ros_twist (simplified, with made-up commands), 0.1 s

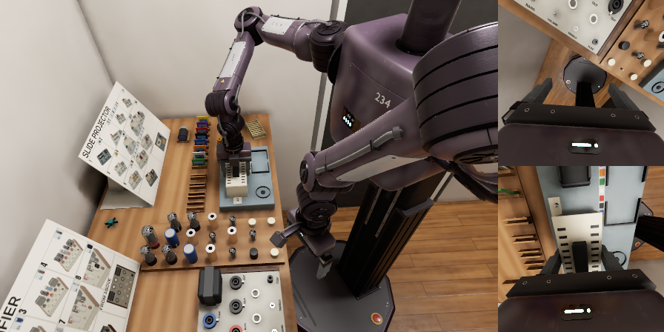R 332 -306 92, 0 0 -100, -93 35 0, 70. L 305 97 197, 0 0 -100, 8 -100 0, 110. Base. Camera 540 369 864, -24 -64 -73, -92 40 -4

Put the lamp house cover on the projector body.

right_twist: {linear: {x: 0.000, y: 0.000, z: 0.000}, angular: {x: 0.00, y: 0.00, z: 0.00}}
right_gripper: {position: 0.080}
left_twist: {linear: {x: 0.000, y: 0.000, z: 0.000}, angular: {x: 0.00, y: 0.00, z: 0.00}}
left_gripper: {position: 0.110}
cmd_vel: {linear: {x: 0.000, y: 0.000}, angular: {z: 0.00}}
